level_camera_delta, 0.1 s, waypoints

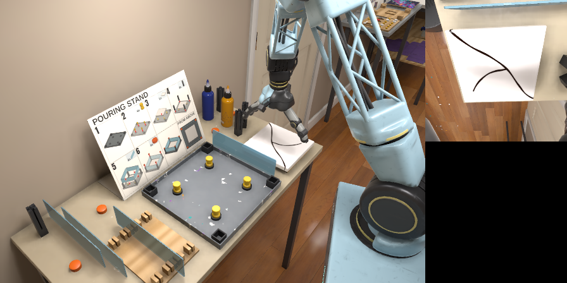R 226 759 1040, 6 100 5, -70 1 71, 152, tips 0 -120 156, 30 118 160, 0 118 161, -30 118 160. Base. Camera 897, 0 62 78, 100 0 0

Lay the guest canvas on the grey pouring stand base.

R520530530497489510500t500500501i500500500m500501499r500501500 B501500500
